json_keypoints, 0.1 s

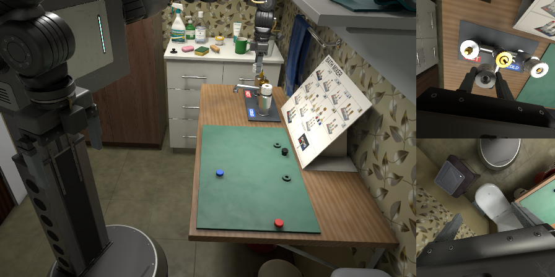R 350 -259 1210, 0 0 -100, 0 100 0, 110. L 385 725 1049, 0 -1 -100, 43 -90 1, 41. Base. Camera 740 -531 1561, -34 74 -58, 90 44 4
{"right": {"points": [350.2, -259.4, 1330.0, 350.1, -324.4, 1210.0, 350.2, -194.4, 1210.0]}, "left": {"points": [384.0, 726.8, 1169.1, 397.8, 697.9, 1049.5, 371.4, 752.6, 1048.7]}, "base": [0.0, 0.0, 0.000]}

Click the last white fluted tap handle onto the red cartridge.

{"right": {"points": [350.5, -259.8, 1330.1, 350.3, -324.8, 1210.0, 350.4, -194.8, 1210.1]}, "left": {"points": [378.4, 759.1, 1175.2, 389.6, 735.7, 1055.3, 367.6, 782.3, 1055.2]}}
